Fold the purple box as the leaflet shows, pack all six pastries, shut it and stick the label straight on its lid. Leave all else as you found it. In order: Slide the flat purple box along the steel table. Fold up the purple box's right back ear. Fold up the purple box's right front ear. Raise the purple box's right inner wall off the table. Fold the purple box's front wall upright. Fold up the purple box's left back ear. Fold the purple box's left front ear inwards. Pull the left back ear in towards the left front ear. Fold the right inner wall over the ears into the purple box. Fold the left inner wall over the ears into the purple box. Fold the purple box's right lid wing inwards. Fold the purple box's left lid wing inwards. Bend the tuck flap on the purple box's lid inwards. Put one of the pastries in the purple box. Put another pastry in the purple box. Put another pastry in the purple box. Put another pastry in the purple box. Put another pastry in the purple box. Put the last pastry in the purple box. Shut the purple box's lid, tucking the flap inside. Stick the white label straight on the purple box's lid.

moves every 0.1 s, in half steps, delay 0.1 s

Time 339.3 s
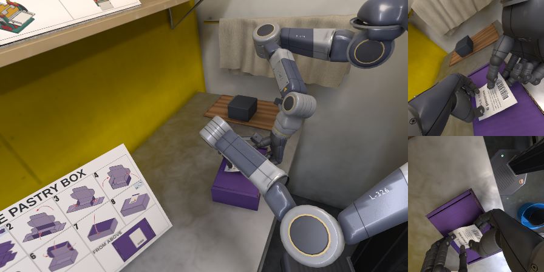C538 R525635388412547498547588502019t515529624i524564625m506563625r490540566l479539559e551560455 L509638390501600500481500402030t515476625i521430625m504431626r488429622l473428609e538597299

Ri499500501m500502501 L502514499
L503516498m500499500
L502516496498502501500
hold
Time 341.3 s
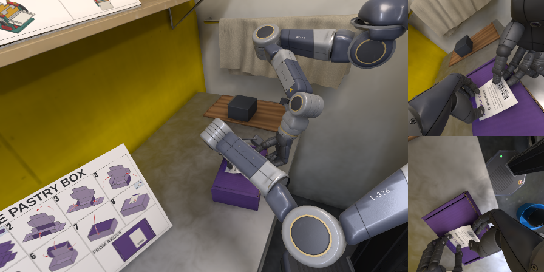C538 R530634386412547498547588502019t515529624i524564625m506564625r490540566l479539559e550561453 L509640391500600501480501402031t515477624i521431626m504430625r488429622l473428609e539598300

Ri500501500 Li500499500
hold
hold
hold
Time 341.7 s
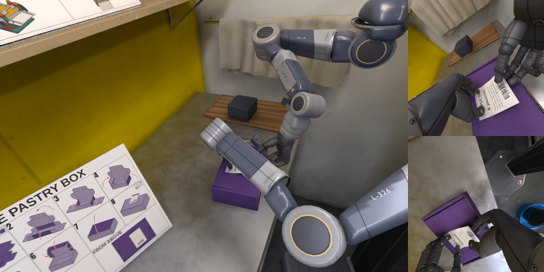C538 R530634386412547498547588502020t515529624i524564625m506564625r490540566l479539559e550561453 L509639391500600501480501402031t515476625i521430626m504430625r488429622l473428609e539598300

Lt499500500
R499500498 Li500499500
R497500499
hold
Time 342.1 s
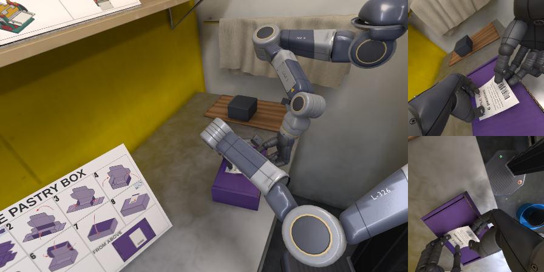C538 R530634386412547498547588502020t515529624i524564625m506564625r490540566l479539559e550561453 L509639391500600500480500402031t515476625i521430626m504430625r488429622l473428609e539598300

hold
hold
R523496496
R544490495t500495500i500504500m500504500 L501516497t499502500i500497500m500496502r500498500l500498500
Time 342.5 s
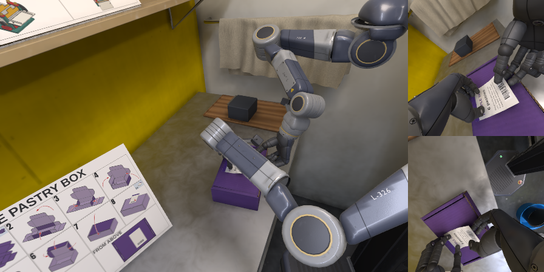C538 R530634386412547498547588502020t515529624i524564625m506564625r490540566l479539559e550561453 L509639391500600500480500402031t515476625i521430626m504430625r488429622l473428609e539598300

R549478520t500487500i500513500m500513500 L502506496t499503499
R543466549500502500500t500484500i500515500m500516500 L502496496i500496499m500495501
R536464560498512497500m500512500 L511488496t500502500i500499500
R527468556495524491500t500494500 L522482494i500501500
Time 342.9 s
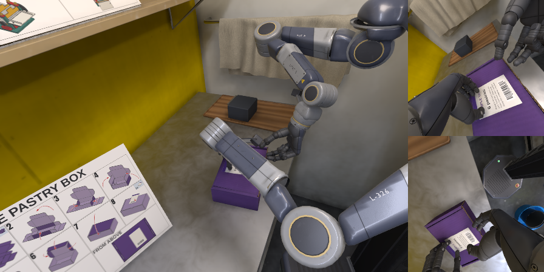C538 R539630390412547498547588501041t515519624i524575625m506575626r490540566l479539559e553559457 L509639390500600500480500402035t515478624i521428625m504428626r488428622l473426609e539598300

R517474544494532490500 L531486489t500499500m500502499
R508480533496536489500 L534494487t500499500m500503499
R503484528496536489500e524488521 L522508489
R503484528493536488500 L509520495
